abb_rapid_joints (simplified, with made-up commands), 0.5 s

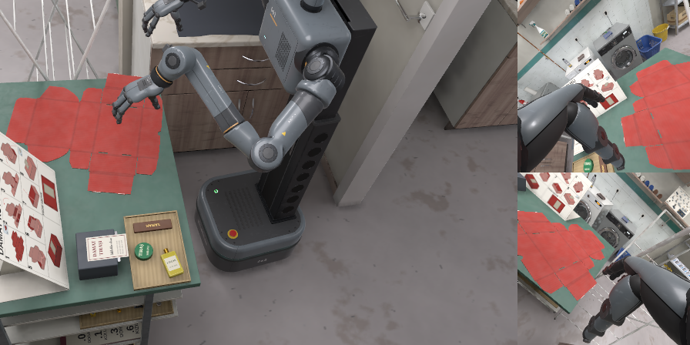R joints -2 145 -39 144 -12 -14 142, 403 -307 239, -1 0 -100, 100 0 -1, 96, tips 17 -13 122, 29 106 123, 6 107 125, -18 107 121. L joints 48 42 -39 115 36 -95 59, 601 103 322, 0 0 -100, -100 0 0, 96, tips 17 13 122, 29 -106 123, 6 -107 125, -18 -107 121. Torso joints 800. Base. Camera 899 1173 1580, -36 -49 -79, -91 35 20
T_ROB_R: MoveAbsJ [-2.3,145.4,-38.5,143.8,-12.4,-14.0,141.6], v10, fine, tool0;
T_ROB_R: g_MoveTo 96.0;
T_ROB_R: Set_thumb [16.8,-12.7,121.9];
T_ROB_R: Set_index [29.1,106.0,123.5];
T_ROB_R: Set_middle [5.6,107.0,124.6];
T_ROB_R: Set_ring [-18.0,106.8,121.1];
T_ROB_L: MoveAbsJ [48.3,42.1,-39.2,115.3,36.0,-95.4,58.8], v10, fine, tool0;
T_ROB_L: g_MoveTo 96.0;
T_ROB_L: Set_thumb [16.9,12.6,122.0];
T_ROB_L: Set_index [29.1,-106.0,123.5];
T_ROB_L: Set_middle [5.6,-106.9,124.6];
T_ROB_L: Set_ring [-18.0,-107.0,121.0];
Set_torso [799.8];
Set_base [0.0,0.0,0.0];

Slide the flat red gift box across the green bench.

T_ROB_R: MoveAbsJ [-3.1,145.5,-37.5,143.7,-11.8,-14.2,141.6], v150, fine, tool0;
T_ROB_L: MoveAbsJ [48.1,42.2,-39.1,115.1,36.1,-95.1,58.5], v150, fine, tool0;
Set_base [-14.5,0.8,-6.4];
